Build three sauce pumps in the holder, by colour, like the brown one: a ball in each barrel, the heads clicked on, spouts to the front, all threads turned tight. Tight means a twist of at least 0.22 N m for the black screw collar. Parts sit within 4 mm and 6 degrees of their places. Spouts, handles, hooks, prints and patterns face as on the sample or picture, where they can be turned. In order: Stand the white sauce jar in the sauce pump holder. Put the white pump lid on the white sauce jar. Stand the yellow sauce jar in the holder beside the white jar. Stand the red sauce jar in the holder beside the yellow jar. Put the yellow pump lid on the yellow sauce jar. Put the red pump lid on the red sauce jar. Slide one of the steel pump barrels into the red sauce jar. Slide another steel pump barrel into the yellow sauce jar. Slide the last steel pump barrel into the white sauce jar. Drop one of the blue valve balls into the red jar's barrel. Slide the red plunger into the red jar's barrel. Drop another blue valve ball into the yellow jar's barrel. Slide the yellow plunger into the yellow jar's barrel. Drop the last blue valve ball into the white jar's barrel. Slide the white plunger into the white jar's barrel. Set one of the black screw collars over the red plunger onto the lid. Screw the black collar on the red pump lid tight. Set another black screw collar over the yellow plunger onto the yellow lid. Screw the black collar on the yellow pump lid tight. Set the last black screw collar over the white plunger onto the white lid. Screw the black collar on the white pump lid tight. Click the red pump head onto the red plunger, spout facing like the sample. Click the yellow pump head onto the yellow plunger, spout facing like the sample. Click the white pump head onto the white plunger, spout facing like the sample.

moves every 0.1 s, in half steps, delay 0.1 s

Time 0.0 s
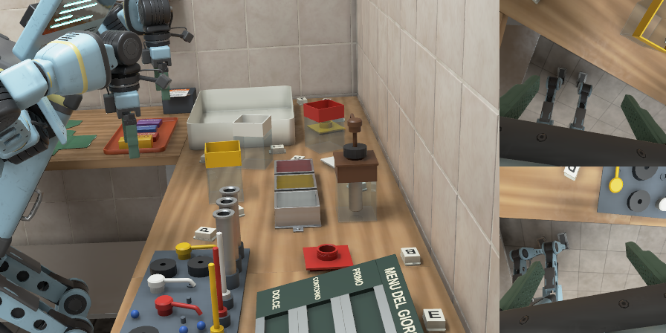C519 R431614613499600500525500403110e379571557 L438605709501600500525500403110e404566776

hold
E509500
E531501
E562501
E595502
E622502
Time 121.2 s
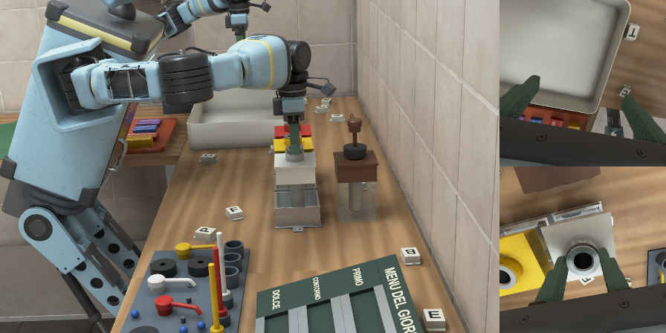C519 R520629641500600499497499400041e467571584 L490600803500600500497500400110e434576845

hold
R500500500500500500511
hold
hold
hold
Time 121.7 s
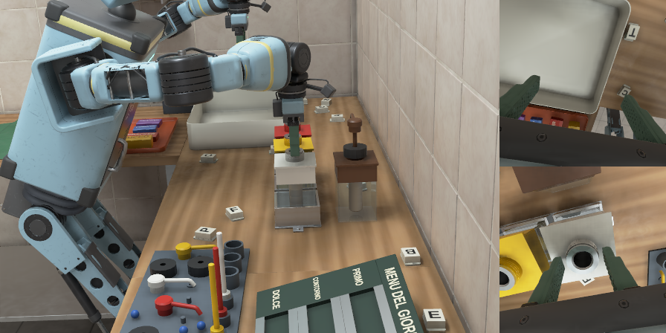C519 R520629641500600499497499400052e467571584 L490600803500600500497500400110e434576845

R500496500
R500482500500502500500
R497466497500504500482
R481456478500508500500
R466456455500514500500
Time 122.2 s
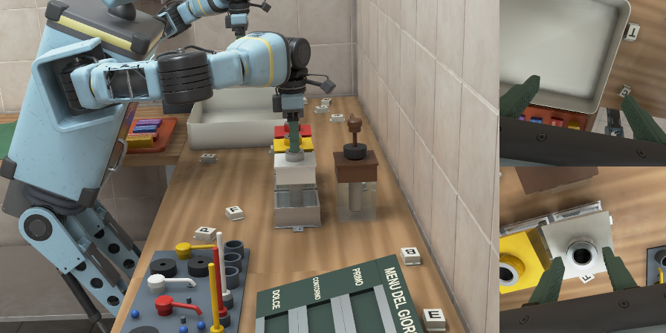C519 R519624640500600499495499400038e465568583 L490600803500600500497500400110e434576845

R452482435500518500500e443494448
R441512423501518502500e429508439
R437526418501518502500e422520439
R439526418500518500500e418524444
R440528420500518500500e412524448
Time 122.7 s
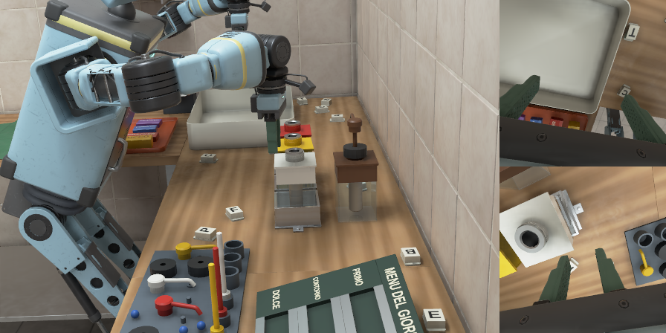C519 R505624621500600499478499402034e445571567 L490600802500600500497500400110e434576845

R438526420500518500500
R437526418500518500500
R437526418501518502500
R439526418501518502500
R437528418500518500500
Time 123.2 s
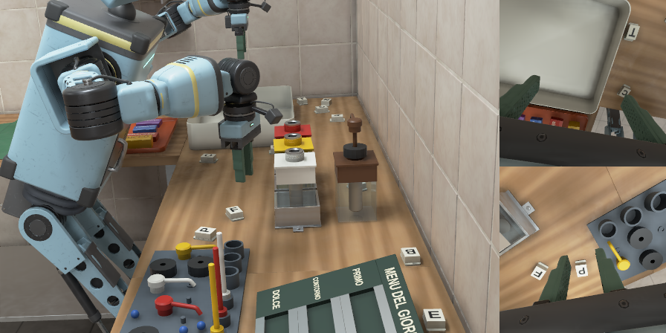C519 R488631598500600500462500408034e419579557 L490600803500600500497500400110e434576845

R438526420498518501500
R438526420499520502500
R439526418500520500500
R439526418500518500500e412524511
R438526420500518500500e418522513
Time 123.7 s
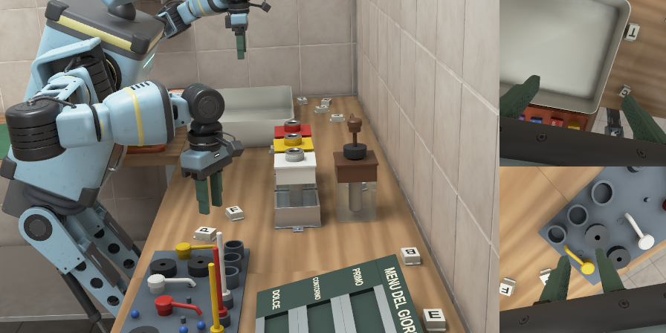C519 R471638576500600499446500416034e393585557 L490600803500600500497500400110e434576845

R438528420500518500500e426520517
R437528418501518502500e434514517
R438526420500518500500e441512519
R438526420498518501500e447510519
R440524419498518501500e458510520
